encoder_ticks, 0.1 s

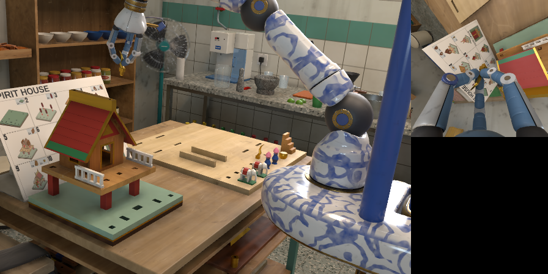R joints 0 44 30 42 -26 83 -101, 688 114 355, 27 0 -96, -49 86 -13, 4, tips 0 -9 146, 9 5 146, -9 6 146. Torso joints 592. Base. Camera -197 1079 555, 49 -81 -30, -84 -54 8
2045,2552,2386,2523,1758,2989,902,4,0,-9,146,9,5,146,-9,6,146,592,0,0,2048

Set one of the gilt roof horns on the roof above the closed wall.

2042,2553,2385,2522,1757,2989,905,0,0,-4,144,2,0,142,-2,2,142,592,0,15,2048
